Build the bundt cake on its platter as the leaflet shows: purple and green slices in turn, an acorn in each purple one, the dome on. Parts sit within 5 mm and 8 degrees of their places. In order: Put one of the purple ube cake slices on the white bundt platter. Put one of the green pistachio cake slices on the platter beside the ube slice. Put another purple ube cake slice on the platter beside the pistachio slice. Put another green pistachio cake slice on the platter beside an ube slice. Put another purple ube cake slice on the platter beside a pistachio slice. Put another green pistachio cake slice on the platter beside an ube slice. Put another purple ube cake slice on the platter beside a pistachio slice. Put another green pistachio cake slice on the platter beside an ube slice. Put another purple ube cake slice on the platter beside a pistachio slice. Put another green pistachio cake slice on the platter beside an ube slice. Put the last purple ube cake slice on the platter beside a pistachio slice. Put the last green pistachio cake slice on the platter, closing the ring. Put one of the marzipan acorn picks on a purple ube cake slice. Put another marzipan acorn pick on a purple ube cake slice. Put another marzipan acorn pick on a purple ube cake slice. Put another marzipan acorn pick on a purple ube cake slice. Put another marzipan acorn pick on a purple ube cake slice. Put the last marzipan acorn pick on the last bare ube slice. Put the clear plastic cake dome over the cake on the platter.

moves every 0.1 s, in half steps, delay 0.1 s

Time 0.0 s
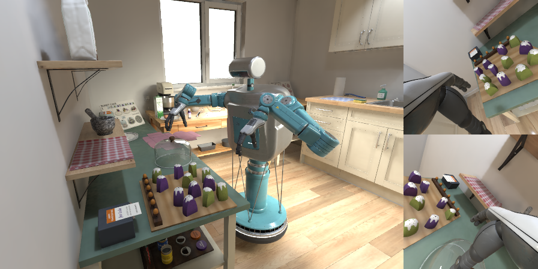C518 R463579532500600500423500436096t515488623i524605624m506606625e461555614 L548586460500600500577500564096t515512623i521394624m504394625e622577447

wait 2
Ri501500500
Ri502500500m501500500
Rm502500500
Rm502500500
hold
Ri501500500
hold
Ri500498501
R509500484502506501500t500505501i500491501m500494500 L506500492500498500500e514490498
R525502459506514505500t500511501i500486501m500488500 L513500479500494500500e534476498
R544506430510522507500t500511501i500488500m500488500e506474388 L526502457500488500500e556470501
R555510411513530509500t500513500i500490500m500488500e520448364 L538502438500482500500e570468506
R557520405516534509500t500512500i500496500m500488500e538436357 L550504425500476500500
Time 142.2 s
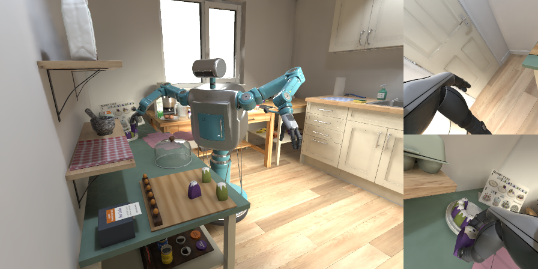C518 R362606647482597483434501575040t515517625i524572626m507572625e425539694 L603589483500600500479500598096t515512623i521394624m504394625e638515564

R448500611502550501500
R444498610500552500500
R438500605501552498500
R429500600503552500500
R420500585502550501500
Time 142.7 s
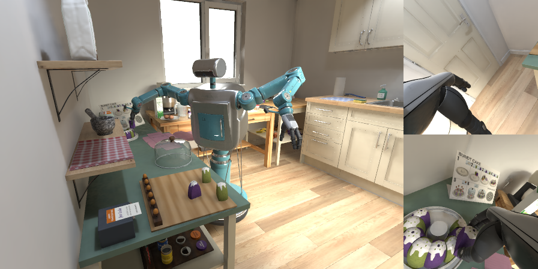C518 R347606677477597493475501597040t515517625i524572626m507572625e423539693 L603589483500600500479500598096t515512623i521394624m504394625e638515563

R419498567502544501500
R432498539502532501500
R450500518503520502500
R471500506503510502500
R487500501
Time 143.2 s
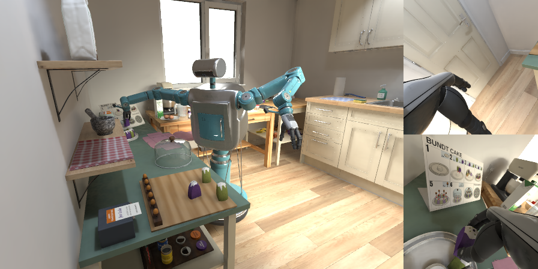C518 R328606693476597502510501600040t515517625i524572626m507572625e408546680 L603589483500600500479500598096t515512623i521394624m504394625e638515563

R496500499
Rt501511498i500496499m499494499
hold
R500500500500500500500
hold
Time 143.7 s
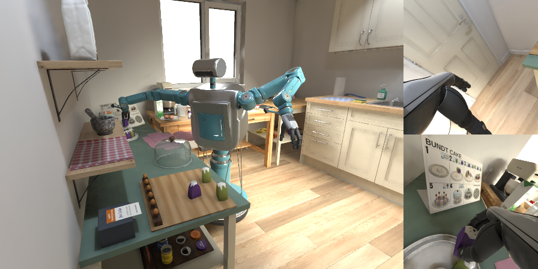C518 R327606693476597503511500599039t515518624i524572626m506572625e407547678 L603589483500600500479500598096t515512623i521394624m504394625e638515563

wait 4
R500500497
hold
hold
hold
R500516500503502500500
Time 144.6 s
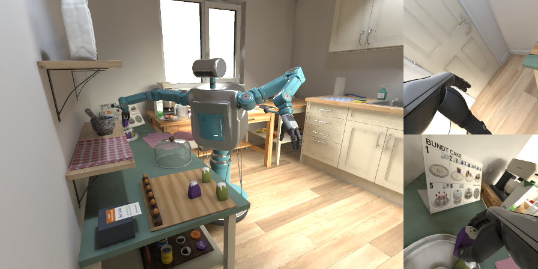C518 R327606693476597503511500599039t515518624i524572626m506572625e407547677 L603589483500600500479500598096t515512623i521394624m504394625e638515563

R500534500504502501500
R500550497
R501560498
R502566497
R502560497
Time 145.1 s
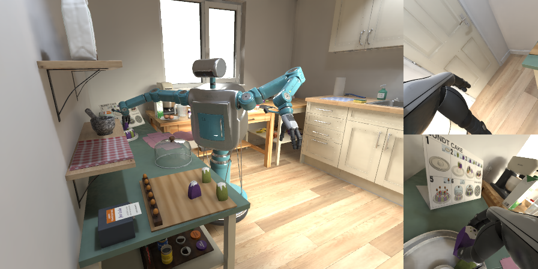C518 R327616693475597505512498599039t515518624i524572626m506572625e405549675 L603589483500600500479500598096t515512623i521394624m504394625e638515563

R502544497
R501526498t501508499i500497499m500496498
R500514497t500503500i500499500m500498500
R500506500t500499500i500501500m500501500
Rt500499500i500501500m500501500
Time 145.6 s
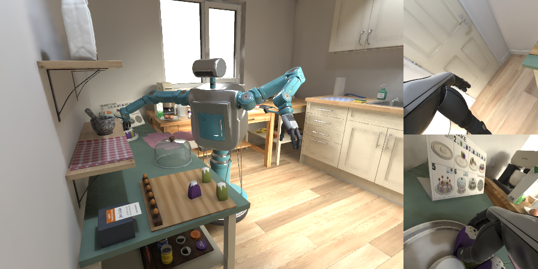C518 R327627692475597505512498599040t515517624i524572625m506573625e402552671 L603589483500600500479500598096t515512623i521394624m504394625e638515563

Rt500498500i500502500m500502500
Rt500498500i500502500m500502500
Rt500495500i500507500m500507500
Rt500494500i500508500m500507500
Rt500496500i500506500
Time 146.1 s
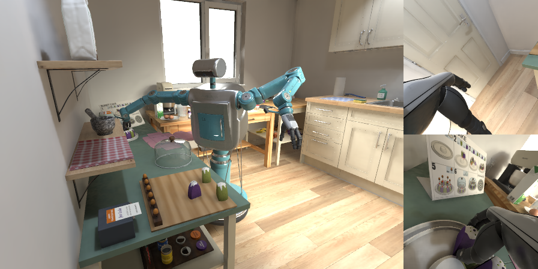C518 R327627692475597505512498599048t515514625i524576626m506577626e402552671 L603589483500600500479500598096t515512623i521394624m504394625e638515563

hold
R501498498t500496500i500502500m500502500
R501476498t500494500i500503500m500503500
R507454498500498500500
R535444496500492500500t500498500e542470561
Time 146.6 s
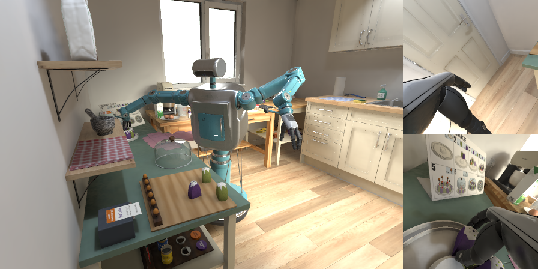C518 R327625692475597505512498599059t515509625i524583626m506583626e403551672 L603589483500600500479500598096t515512623i521394624m504394625e638515563

R565442488500482500500t500502500e567456584
R583460464500472500500e574454579
R590482432500462500500e565460560
R581498406498458499500e546476539
R571502393500458497500
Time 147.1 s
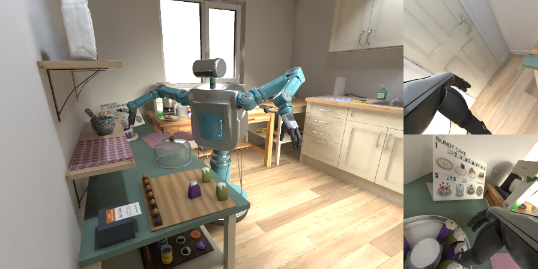C518 R346613681474597499488497599061t515509625i524585626m506585626e420540691 L603589483500600500479500598096t515512623i521394624m504394625e638515563

R563502387500458497500
R558502384500458497500
R555502381500458497500
R553504380497458498500
R550502381497460498500
